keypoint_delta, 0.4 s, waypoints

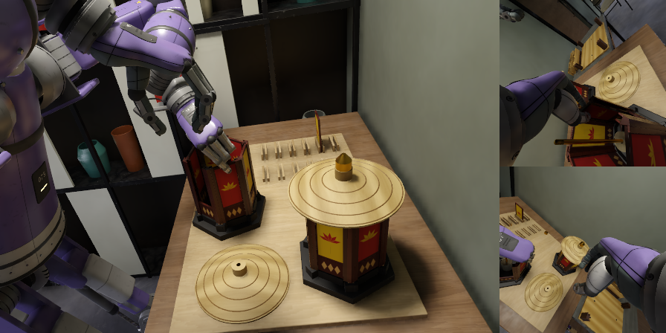R -126 190 428, 0 100 0, 98 0 18, 34, tips 15 22 124, 21 72 125, 4 71 125, -12 72 122. L -110 374 600, 36 93 8, -39 7 92, 6, tips 15 -31 124, 15 -63 126, 7 -43 72, -10 -40 66. Base. Camera 564, -8 54 84, 99 15 0

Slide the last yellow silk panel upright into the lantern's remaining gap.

R500500500504501501495501500t500500500m500500500r500500500 L508456504492500512501499507t500500500i500500500m500500501r500500499 B500500500
